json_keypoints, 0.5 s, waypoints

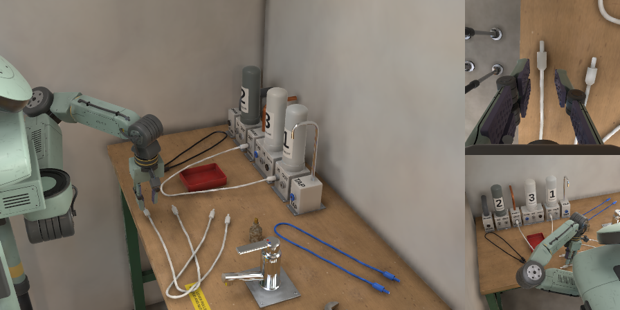R 493 90 68, -1 18 -98, 100 6 0, 30. Base. Camera 250 -1147 949, 33 80 -51, 93 -38 1
{"arm": {"points": [494.9, 69.0, 185.8, 468.6, 88.7, 67.7, 518.3, 91.9, 67.7]}, "base": [0.0, 0.0, 0.000]}

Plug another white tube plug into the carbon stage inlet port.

{"arm": {"points": [494.2, 68.5, 137.4, 468.0, 88.0, 19.3, 517.7, 91.2, 19.3]}, "base": [0.1, 0.0, 0.000]}
